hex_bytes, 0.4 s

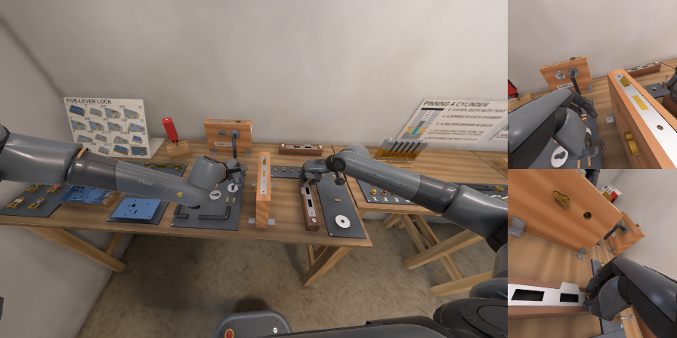R 233 557 477, 1 100 7, -83 -3 56, 10, tips 17 34 124, 25 62 124, 6 59 125, -13 40 63. L -47 483 421, 38 92 7, 14 2 -99, 25, tips 16 -18 123, 26 -75 125, 6 -44 74, -13 -40 67. Base. Camera 613, 0 71 70, 100 0 0

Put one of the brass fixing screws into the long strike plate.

8037F77CF800800800D978008008007F77EC80C8007FB7F78017FF81D800800800800800800BBC800800800800800800800800800800800800800800800
